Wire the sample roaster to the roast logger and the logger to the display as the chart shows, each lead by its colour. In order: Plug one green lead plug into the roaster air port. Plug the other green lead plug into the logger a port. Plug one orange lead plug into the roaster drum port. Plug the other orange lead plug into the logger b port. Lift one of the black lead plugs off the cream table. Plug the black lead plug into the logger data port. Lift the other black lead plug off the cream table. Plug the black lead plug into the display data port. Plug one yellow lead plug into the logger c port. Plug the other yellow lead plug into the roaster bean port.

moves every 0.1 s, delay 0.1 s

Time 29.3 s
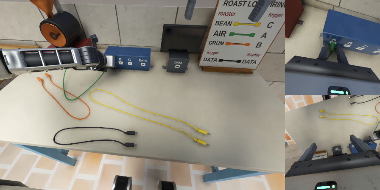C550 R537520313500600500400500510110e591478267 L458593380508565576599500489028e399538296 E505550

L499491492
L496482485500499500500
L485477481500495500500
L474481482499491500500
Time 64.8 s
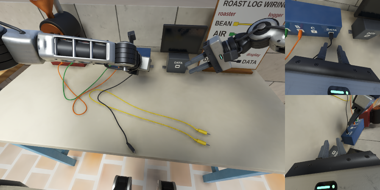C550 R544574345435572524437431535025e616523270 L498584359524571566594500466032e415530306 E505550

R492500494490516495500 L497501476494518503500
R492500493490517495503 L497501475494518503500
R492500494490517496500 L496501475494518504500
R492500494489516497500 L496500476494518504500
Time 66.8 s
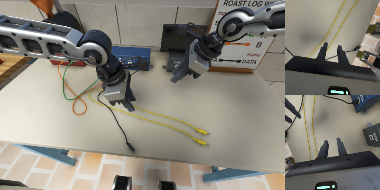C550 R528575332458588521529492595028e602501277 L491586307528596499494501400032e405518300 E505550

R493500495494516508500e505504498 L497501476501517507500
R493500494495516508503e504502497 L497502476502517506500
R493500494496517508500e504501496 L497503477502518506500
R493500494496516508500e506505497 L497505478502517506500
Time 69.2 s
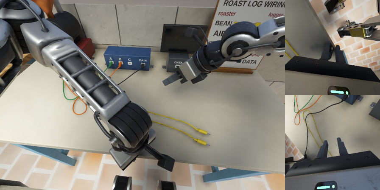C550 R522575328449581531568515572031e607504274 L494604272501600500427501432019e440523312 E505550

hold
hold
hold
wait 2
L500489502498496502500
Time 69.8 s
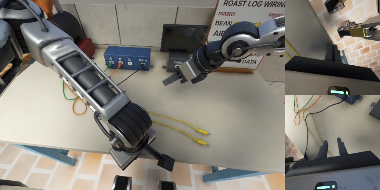C550 R522575328449581531568515572031e607504274 L494604272501600500427501432004e440523311 E505550

L499479506497491503500
L498475510496486504500
L497477513494483504500
L497482516493482504500
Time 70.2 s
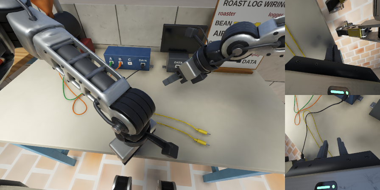C550 R522575328449581531568515572031e607504274 L494596275496600495438494422004e434517310 E505550

L497488517494482504500
L497492518494483504500e488497497
L496495520493483504500e488498497
L496496520493482503500
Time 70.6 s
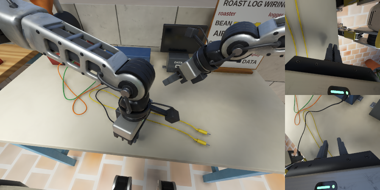C550 R522575328449581531568515572031e607504274 L493591282494599485458484411004e430516309 E505550

L496497520493482502500
L496497520493482501500
L496497520493482501500
L497497519493483501500
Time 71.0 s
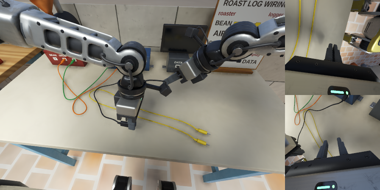C550 R522574328449581531568515572031e607504274 L491589291496596473484473405004e423518308 E505550

L497497519493483500500
L496497520493482500500
L496497520492482499500
L496497520492483499500
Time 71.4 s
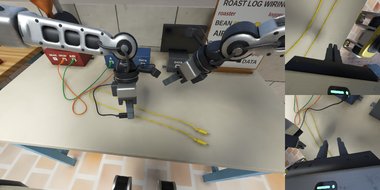C550 R522574328449581531568515572031e607504274 L490588299504593463509462408004e418520307 E505550

R499500500500501500500 L496496520493483498500
R493499499499504502500 L496496519494482498500
R486498498499508504500 L497497519493482497500
R479497497499512506500e488495509 L497497520493482496500
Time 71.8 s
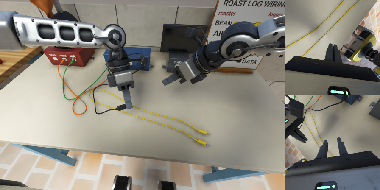C550 R521574327449580532570517570031e606503275 L488586307517588455531452418004e413523305 E505550

R474496496498515508500e489502512 L496497520494482496500
R472496496498517509500 L496497519494482496500
R472496496499517509500 L496497520494482496500
R472496496500517509500 L496497520494483495500
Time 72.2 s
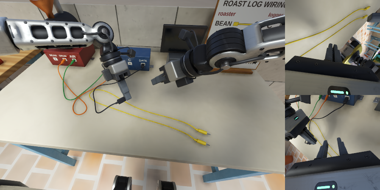C550 R511573326449576540580526554031e601503279 L486585316535582454548442434004e408526302 E505550

R473495497500517509500e482518519 L496496520495483495500
R473495497501517509500e478517520 L497496519495482494500
R473495497502517509500e475515520 L497497519496482494500
R474497498502517509500 L496497520496482494500e489502493
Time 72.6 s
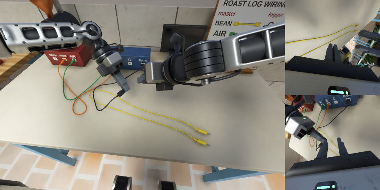C550 R499571324451569553587536533031e594510288 L485584324552575459558433454004e403529300 E505550

R476499500502517508500 L496496520496482493500
R479501504502517508500 L496496520497482493500
R481504508502517508503 L496497519497482493500
R484507511503517508500 L497497519498482493500
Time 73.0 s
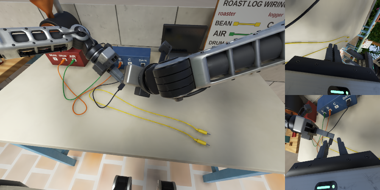C550 R489571325458562567588546512031e581517296 L483582333569567471561425474004e398531296 E505550

R488509514504516507500 L497497519498483493500
R492508513503513506500 L497498516499486494500
R495507511502510504500e485509504 L498498512500490496500
R498504506502505502500 L499498506500494498500
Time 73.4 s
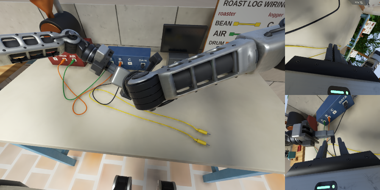C550 R483574330470554578582556493034e568527300 L482581341581558489557419492004e394533292 E505550

R500502502
hold
hold
R496504505
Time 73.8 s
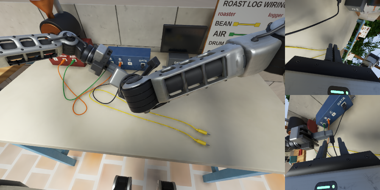C550 R483575332472553580582557491034e567527301 L482581342582557492557418494004e393534291 E505550

R493509511501499501500
R492511513
R493510512501499501500
R496506507
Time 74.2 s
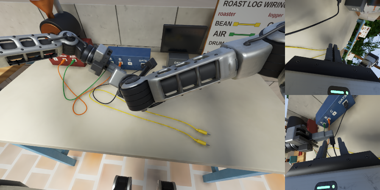C550 R480579336470552580581558493034e565531301 L482581342582557492557418494004e393534291 E505550

hold
hold
R500500500500500500467
hold
